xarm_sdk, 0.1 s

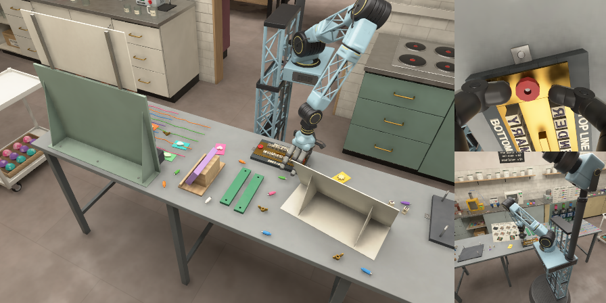R 213 -494 36, 1 0 -100, -33 -95 0, 40, tips 0 -33 158, 30 120 161, 0 31 160, -30 124 157. Base. Camera 403 -1766 1192, -32 68 -66, 91 42 -1
arm.set_servo_cartesian([212.6, -493.8, 35.5, 179.9, -0.4, -19.0])
arm.set_gripper_position(226)
arm.move_thumb(0.0, -33.1, 158.0)
arm.move_index(30.3, 120.1, 161.2)
arm.move_middle(0.0, 30.7, 160.0)
arm.move_ring(-30.3, 124.3, 157.1)
base.move(0.0, 0.0, 0.0)

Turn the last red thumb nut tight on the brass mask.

arm.set_servo_cartesian([212.1, -493.2, 56.4, 179.9, -0.4, -19.0])
arm.move_thumb(0.0, -33.4, 157.8)
arm.move_index(30.3, 124.7, 156.6)
arm.move_middle(0.0, 31.6, 159.7)
arm.move_ring(-30.3, 124.3, 157.0)
